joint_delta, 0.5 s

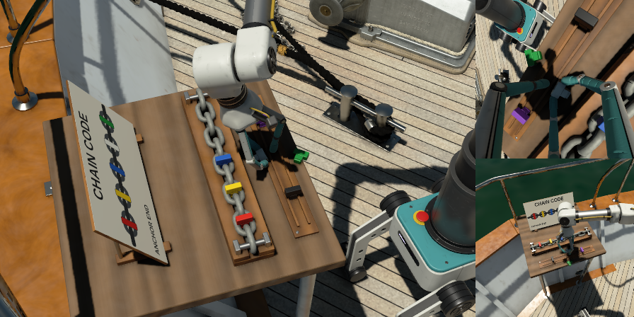R joints 100 30 -101 95 110 -88 63, 545 -93 841, -32 2 -95, 95 0 -32, 28, tips 0 -18 198, 20 9 199, -20 9 199. Torso joints 285. Base. Camera 882 696 1928, -20 -58 -79, -94 35 -1

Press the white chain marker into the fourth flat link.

R500500500500500500500475t500519493i467485485m534484486 B500500500
